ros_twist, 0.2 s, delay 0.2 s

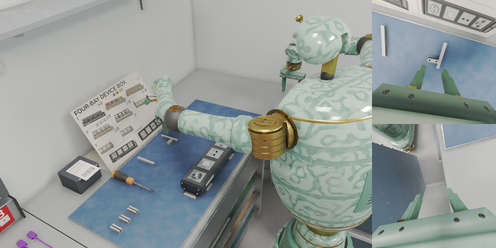R 499 -356 118, 0 -1 -100, 90 43 0, 61. L 641 259 90, -1 -1 -100, 45 -89 1, 40. Base. Camera -416 778 904, 72 -41 -56, -54 -84 -8

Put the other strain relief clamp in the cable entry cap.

right_twist: {linear: {x: 0.000, y: 0.000, z: 0.000}, angular: {x: 0.00, y: 0.00, z: 0.00}}
right_gripper: {position: 0.061}
left_twist: {linear: {x: 0.000, y: 0.000, z: 0.000}, angular: {x: 0.00, y: -0.01, z: 0.01}}
left_gripper: {position: 0.040}
cmd_vel: {linear: {x: 0.000, y: 0.000}, angular: {z: 0.00}}
